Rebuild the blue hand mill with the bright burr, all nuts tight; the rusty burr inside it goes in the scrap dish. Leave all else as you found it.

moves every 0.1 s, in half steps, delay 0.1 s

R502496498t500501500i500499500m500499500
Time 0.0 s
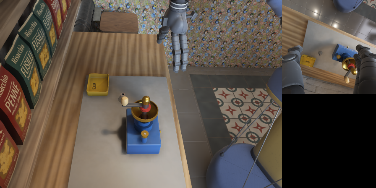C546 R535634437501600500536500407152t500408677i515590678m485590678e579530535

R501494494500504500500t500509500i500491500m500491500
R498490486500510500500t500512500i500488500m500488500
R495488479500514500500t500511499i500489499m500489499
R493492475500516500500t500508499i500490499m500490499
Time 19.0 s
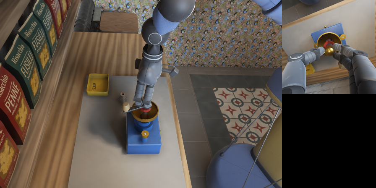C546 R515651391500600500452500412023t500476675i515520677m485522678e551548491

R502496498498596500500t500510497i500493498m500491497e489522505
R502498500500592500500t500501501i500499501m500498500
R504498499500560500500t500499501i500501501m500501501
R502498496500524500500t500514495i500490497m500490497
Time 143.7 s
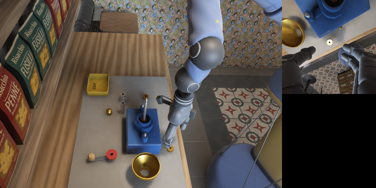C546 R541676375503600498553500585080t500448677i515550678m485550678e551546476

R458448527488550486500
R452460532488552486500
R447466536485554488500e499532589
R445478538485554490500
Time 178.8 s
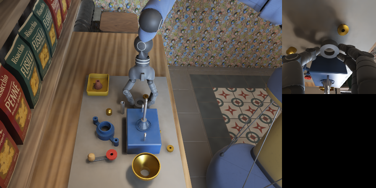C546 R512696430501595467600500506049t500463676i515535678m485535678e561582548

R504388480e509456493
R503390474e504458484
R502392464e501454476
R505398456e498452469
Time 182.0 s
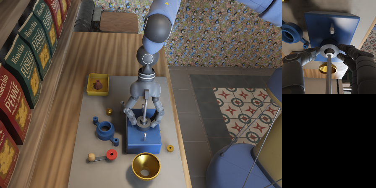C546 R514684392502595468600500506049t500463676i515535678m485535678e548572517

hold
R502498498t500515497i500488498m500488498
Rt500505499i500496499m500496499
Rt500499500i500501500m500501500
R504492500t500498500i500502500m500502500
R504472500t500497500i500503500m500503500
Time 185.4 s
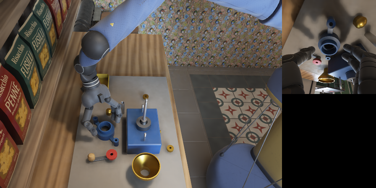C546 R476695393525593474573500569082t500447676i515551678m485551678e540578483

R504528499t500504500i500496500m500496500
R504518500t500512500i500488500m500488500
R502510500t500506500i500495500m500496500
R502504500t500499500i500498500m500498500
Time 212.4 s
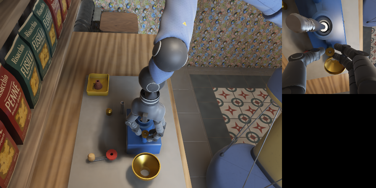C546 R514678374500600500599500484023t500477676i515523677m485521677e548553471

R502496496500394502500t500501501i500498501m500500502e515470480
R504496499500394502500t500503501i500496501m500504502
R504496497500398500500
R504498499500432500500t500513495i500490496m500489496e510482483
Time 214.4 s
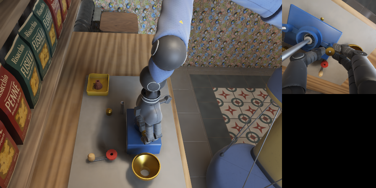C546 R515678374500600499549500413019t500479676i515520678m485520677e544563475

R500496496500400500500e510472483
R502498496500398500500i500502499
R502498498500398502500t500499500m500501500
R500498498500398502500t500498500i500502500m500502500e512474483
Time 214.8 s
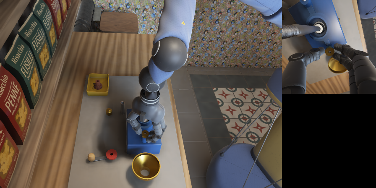C546 R514678374500600500597500474024t500476676i515523677m485522677e547555472

R502496498500398502500
R505496495500398500500t500502500i500500501m500499500
R504496497500396500500t500504501i500497501m500496501e515472478
R502498496500396502500t500504500i500496500
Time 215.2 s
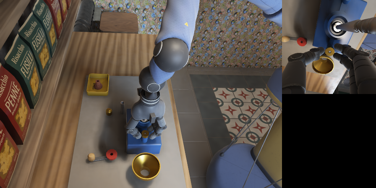C546 R515678373501600500589500546024t500477677i515523678m485522678e550548468

R502496498500428502500t500501500i500499500m500500501
R504498499500470500500t500511496i500491497m500492497
R502496500500494500500t500524489i500482493m500482492
Rt500525488i500480492m500481492
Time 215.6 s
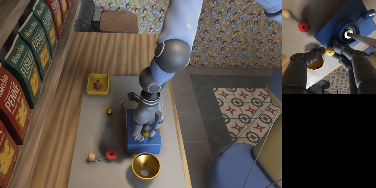C546 R515678373500600500569500572017t500480676i515520677m485519678e552545467

R502496500500504500500t500525489
R502496500500536500500t500524489i500481493m500482493
R502496502500576500500m500483494e485528510
R502496502500600500500t500523490i500482493m500484494
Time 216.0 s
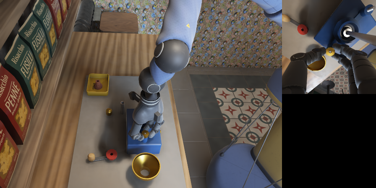C546 R514678373500600500580500560015t500481676i515519677m485518677e551546467

R502496502500604500500t500521491i500483494m500485495
R504496502500604500500t500520491i500484494m500486495e482536512
R504496502500602500500t500519492i500485495m500488495
R504496500500602500500t500517493i500487495m500489496
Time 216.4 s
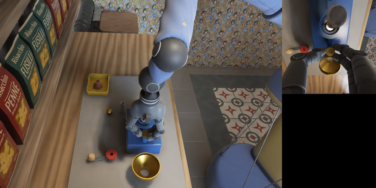C546 R514678374500600500599500490015t500481676i515519677m485518677e548553471

R506496501500602500500t500516493e485536508
R506496501500602500500t500515494i500488496m500490497
R506496501500602500500m500491497e487532506
R506496499500584498500t500508497i500494498m500495498
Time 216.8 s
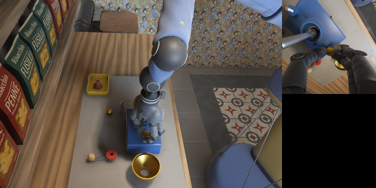C546 R514678374500600500567500425015t500481676i515519677m485518678e545559474

R504496499500544498500t500501500i500499500m500499500
R504496499500494500500t500499500i500501500m500501500
R502496498500444502500t500498500i500503500m500502500e505486491
R502498496500412500500t500497499i500504499m500504499
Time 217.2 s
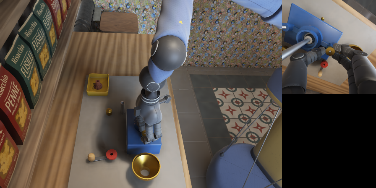C546 R515678374500600500558500418020t500478677i515521678m485520678e545561474

R502496496502398500500
R500498496502398502500t500498500i500501500m500502500e512472483
R500498496500398502500t500499500
R500496498500398500500t500499500i500500501m500501500
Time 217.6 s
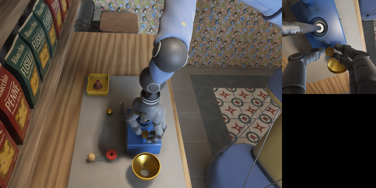C546 R514678374500600500595500469025t500476676i515524677m485523677e546556472

R502496498500398500500t500499500i500501500m500501500e512472481
R504496497500398500500t500503501i500497501m500497501
R505496495500396502500i500496501
R504498497500400502500t500504500i500496500m500496500e515474480
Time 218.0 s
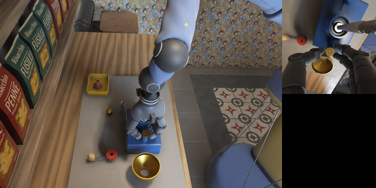C546 R515678373500600500591500541024t500476676i515523678m485522678e550550469

R502498498500436500500t500505499i500496499m500496499
R502496500500482500500t500514495i500488496m500489496
R502496500500540500500t500522490i500482493m500483493
R502496500500582500500t500520491i500483493m500484494
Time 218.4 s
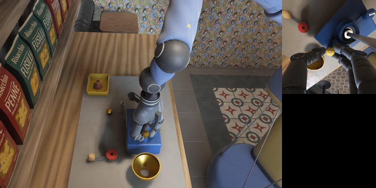C546 R515678373500600500577500564016t500480676i515519678m485519678e551547467

R502496500500602500500t500517493i500486495m500486495e482536516
R502496500500604500500t500515494i500488496m500488496
R504496500500602500500t500514494i500489496m500489496
R504496500500602500500t500513496i500490497m500490497e484536514
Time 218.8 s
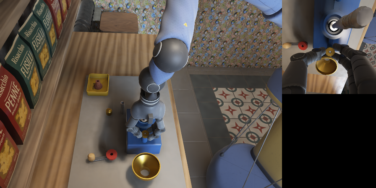C546 R514678374500600500600500505016t500481676i515519678m485519678e549552470

R504496500500602500500t500512496
R504496500500602500500t500511496i500491497m500491497e487532510
R504496500500602500500t500510496i500493497m500493497
R504496500500602500500t500508497i500494498m500494498
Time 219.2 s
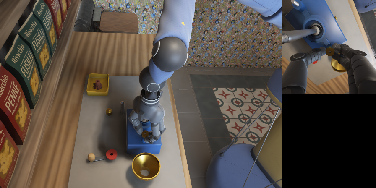C546 R515678374500600500571500430016t500480677i515519678m485519678e545560474

R504496499500578500500t500504499i500497499m500497499e489526505
R504496499500538500500t500500501i500500501m500499500
R502496498500484500500t500499500i500501500m500501500
R500498498500434500500t500498500i500503500m500503500e505486493
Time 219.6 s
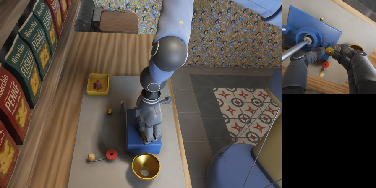C546 R515678374500600500548500412019t500478677i515520679m485519678e544562475

R500498498500406500500t500497499i500504499m500504500
R500496496500398500500t500496499i500504499m500505500
R502498496500398500500i500503500e512474483
R502498498500398502500
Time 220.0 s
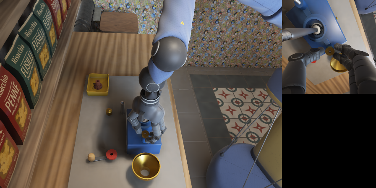C546 R514678374501600500593499464028t500474676i515524678m485524678e546557472

R502496496500398502500
R504496497500398502500e512472481
R502498496502398500500t500504500i500495500m500495500
R502496496500396500500
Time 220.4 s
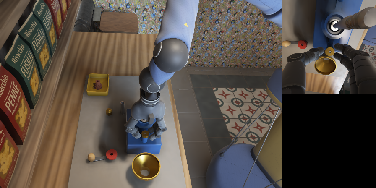C546 R514678373500600500596500527029t500473676i515525678m485525678e549551470

R504496497500406500500t500504500i500495500m500495500
R504496499500444502500t500501500i500498500m500499500
R502498500500494502500t500511496i500490497m500491497e500498496
R500498500500550500500t500522490i500482492m500483493e491516507
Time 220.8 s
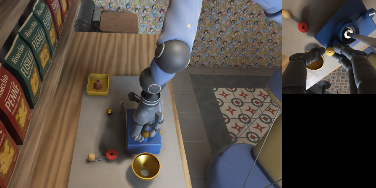C546 R515678373500600500570500572020t500478676i515521679m485520678e552546467

R500496500500588500500t500527487i500478490m500479491
R500496502500602500500t500524488i500480491m500482492
R502496502500604500500t500525488i500478491m500481492e482538518
R504496502500602500500
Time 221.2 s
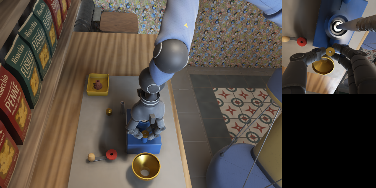C546 R514678373500600500598500520014t500481675i515519677m485517677e549551469

R504496502500602500500e484534512
R504496502500602500500t500524489m500482493
R506496501500602500500
R506496501500602500500i500479492e487534508
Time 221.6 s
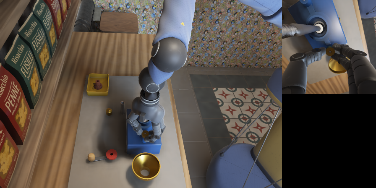C546 R514678374500600500586500448014t500481675i515519677m485517677e546557473

R506496501500600500500t500520491i500482493m500485494
R506494501500570500500t500509497i500493498m500494498
R504496499500528500500t500499500i500501500m500501500
R504496499500472500500t500498500i500502500m500502500e503492492
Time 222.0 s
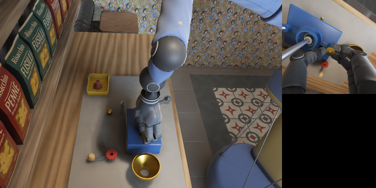C546 R515678374500600500543500410016t500480675i515519678m485518677e544563475

R502496498500426500500t500497500i500503500m500502500
R502496496502402500500m500502500
R500498496502398502500e510474483
R500498496500398502500m500501499
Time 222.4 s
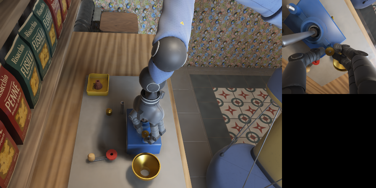C546 R514678374500600500587500451022t500477676i515522678m485520677e546558472

R502496498500398500500e512472485
R502496498500398500500i500501500m500501500
R502498496500398500500t500499500i500502500m500503501e514472482
R502498496500398502500t500503501i500496500
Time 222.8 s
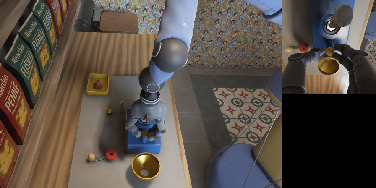C546 R514678374500600500599500513023t500477676i515523678m485521677e548553471

R504496497500396502500t500503501
R504496499500412500500t500500501i500499500
R504496499500452500500t500508496i500493497m500492498
R502498498t500523488i500481492m500480493e501496492
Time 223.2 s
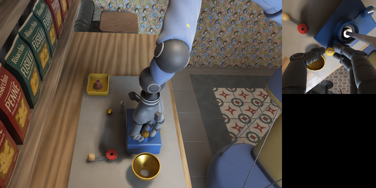C546 R515678373500600500570500571022t500478677i515521678m485523678e551547467

Rt500531483i500475489m500475490
Rt500533482i500474489m500475489
R504494499500520500500t500528486i500479491m500478491
R504494499500560500500t500530484i500478490m500477490
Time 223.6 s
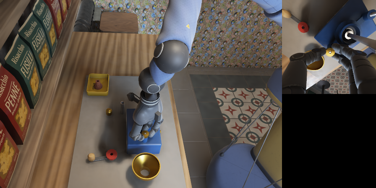C546 R514678373500600500572500569014t500481675i515517676m485519676e551546467

R504494499500592500500t500533482i500476489m500474489
R504494499500604500500t500534481i500474488m500473488e482536516
R504494499500606500500t500533481i500475488
R504494499500604500500t500533482m500474488
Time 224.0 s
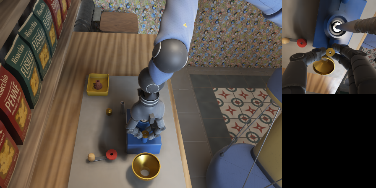C546 R514678374500600500599500517014t500481675i515517676m485518676e549551470

R504494499500604502500e484536512
R504494499500604500500t500532482i500476489
R504494499500604500500e487532510
R504494497500604500500
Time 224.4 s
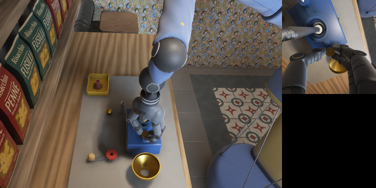C546 R515679374500600500579500439014t500481675i515517676m485518676e545559473

R504494497500598500500t500525488i500482492m500480492e489528507
R504494497500564500500t500509497i500494498m500493498e496512501
R502494496500522502500t500499500i500501500m500501500e503494494
R500494496500478502500t500498500i500502500m500502500
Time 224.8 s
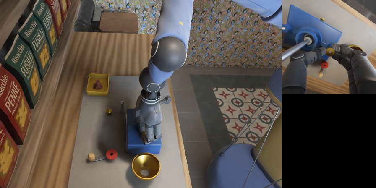C546 R515678374500600500544500410016t500480675i515517677m485519677e544562474

R500494496500446500500t500499499i500502500m500503500e507484491
R500496498500430500500m500502500
R500498496500428500500t500497501i500502501m500499501
R502498498500428500500t500505499i500496499m500496499e507482489
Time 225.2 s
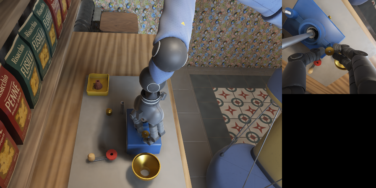C546 R515678374500600500574500433021t500477675i515520677m485521677e546558473

R502496498500432502500t500521492i500483494m500484495
R502496500500456502500t500536481i500471487m500474488
R502496498500490500500t500537479i500469485m500473487
R504496500500540500500t500537478i500468485m500473487
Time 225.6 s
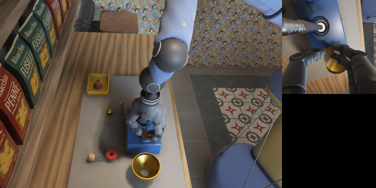C546 R514678374500600500594500465014t500481674i515518677m485516676e547554471

R504496500500580500500t500535481i500470486m500475488e487528506
R506496501500600500500t500530485i500474489m500479491
R506494501500602500500t500525488i500479491m500483493
R506496501500572500500t500511496i500491497m500493498e491524505
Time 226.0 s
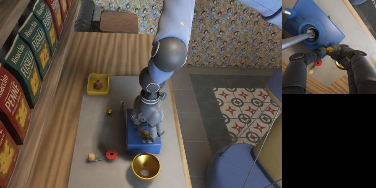C546 R515678374500600500555500416014t500480675i515518677m485516676e545560474

R504496499t500500499i500501500m500499500
R504496497502476500500t500499500i500502500m500500499
R502496496502430500500t500499499i500503500m500501499
R500498498500408500500e508478485
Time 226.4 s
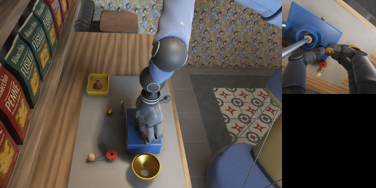C546 R515678374500600500563500422019t500477675i515520677m485518676e545559473

R500498498500402500500
R500496498500402502500
R502496496500402502500t500495502i500499501m500505502e512474485
R502498496500402500500i500497501
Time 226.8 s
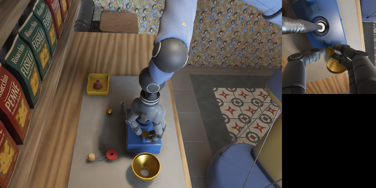C546 R514678374500600500596500473021t500477674i515522677m485519676e547555471

R502496498500404500500t500508498i500492498m500494499
R502498498500434502500t500527488i500480491m500479492e510482487
R502496498500472502500t500539479i500470485m500469486
Ri500470485
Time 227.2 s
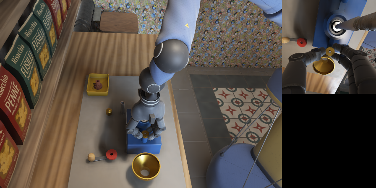C546 R514678373500600500596500528015t500481674i515519677m485517676e550548468

Rt500535480i500468485m500472487
hold
hold
R502494500500534500500
R502494500500568500500
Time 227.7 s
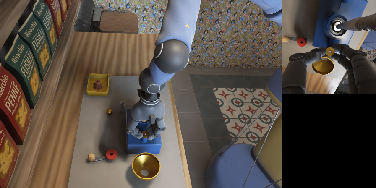C546 R514678373500600500597500526014t500481674i515519677m485516676e550549468

R504494502500584500500
R504494502500584500500e486528512
R504494502500576500500t500532483i500471486m500478490
R504494500500564502500t500535480i500468484m500475488
